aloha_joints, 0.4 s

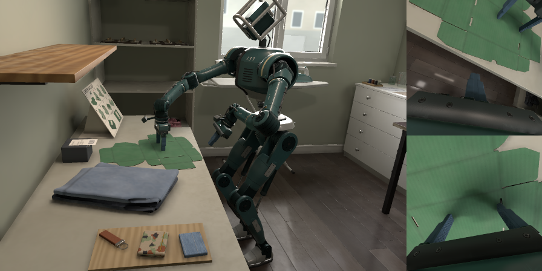R joints 70 3 -93 50 76 -73 48, 553 -22 15, 3 0 -100, 3 -100 0, 100. L joints 46 44 -96 135 8 -78 104, 317 88 46, 52 -21 -83, 3 -97 26, 0. Torso joints 378. Base. Camera 856 1467 600, -32 -89 -33, -95 32 4
[0.798, 0.768, -1.682, 2.357, 0.145, -1.365, 1.813, 0.00, 1.226, 0.054, -1.617, 0.866, 1.319, -1.279, 0.830, 0.91, 0.378, 0.000, 0.000, 0.000]

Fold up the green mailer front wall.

[0.733, 0.699, -1.742, 2.318, -0.032, -1.418, 1.867, 0.00, 1.219, 0.158, -1.671, 1.124, 1.320, -1.281, 0.989, 0.91, 0.377, 0.000, 0.000, 0.000]
